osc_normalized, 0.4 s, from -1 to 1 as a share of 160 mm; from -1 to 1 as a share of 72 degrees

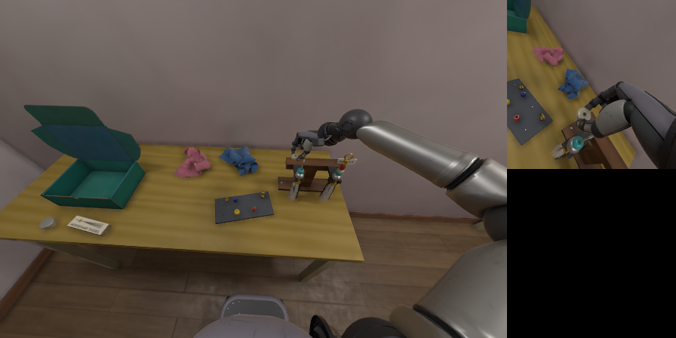R 541 -122 294, -12 27 -95, 90 44 1, 10, tips 12 23 104, 13 52 106, 6 38 53, -8 36 47. Base. Camera 128 2 693, 65 3 -76, 5 -100 0

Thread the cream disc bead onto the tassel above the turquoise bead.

[0.028, -0.202, 0.019, -0.001, 0.001, -0.034, 1.00, 0.000, 0.000, 0.000, 0.000, 0.000, 0.000, 0.000, 0.000, 0.000, 0.000, 0.000, 0.000, 0.000, 0.000, 0.000]
